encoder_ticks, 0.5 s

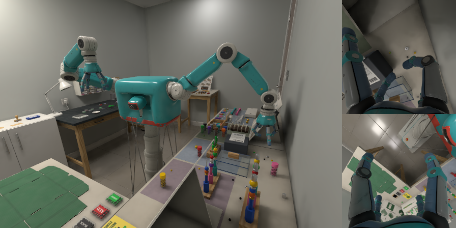R joints 108 36 -50 96 115 -114 2, 349 -60 398, 0 0 -100, 0 100 0, 126, tips 0 -73 123, 72 0 123, 0 72 123, -72 0 123. L joints 20 135 -110 95 -11 39 18, -42 726 115, -6 0 -100, -30 95 2, 24, tips 0 19 111, 96 0 108, 0 -19 111, -93 0 112. Torso joints 423. Base. Camera 858 740 496, -80 -52 -29, -53 84 -5
3271,2459,1481,3139,3355,751,2076,126,0,-73,123,72,0,123,0,72,123,-72,0,123,2271,3587,802,3129,1929,2488,2252,24,0,19,111,96,0,108,0,-19,111,-93,0,112,423,0,0,2048

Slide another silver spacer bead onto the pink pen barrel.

3271,2459,1482,3139,3355,751,2076,126,0,-73,123,72,0,123,0,72,123,-72,0,123,2308,3535,749,3082,1985,2479,2244,25,0,20,111,97,0,108,0,-19,111,-96,0,108,423,0,0,2048
